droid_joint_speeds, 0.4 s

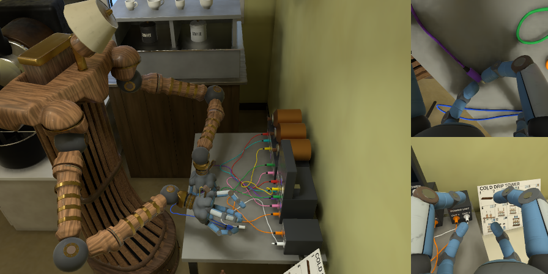R joints 65 73 -109 129 -16 -65 -135, 770 -242 247, 98 3 -18, -11 -71 -70, 76, tips 0 -48 179, 48 0 179, 0 47 179, -48 0 179. L joints 30 73 -105 114 68 -84 -60, 533 12 5, 0 0 -100, 84 54 0, 14, tips 0 18 160, 144 0 159, 0 -15 159, -144 0 159. Torso joints 350. Base. Camera 950 -1029 1328, -27 72 -64, 95 31 -5

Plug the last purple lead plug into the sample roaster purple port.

[0.00, 0.00, 0.00, 0.00, 0.00, 0.00, 0.00, 0.61, 0.000, 0.000, 0.000, 0.000, 0.000, 0.000, 0.000, 0.000, 0.000, 0.000, 0.000, 0.000, 0.00, 0.00, -0.01, 0.00, -0.01, 0.00, 0.00, 0.89, 0.000, -0.007, 0.002, 0.000, 0.000, 0.000, 0.000, 0.005, 0.000, 0.000, 0.000, 0.000, 0.000, 0.000, 0.000, 0.000]
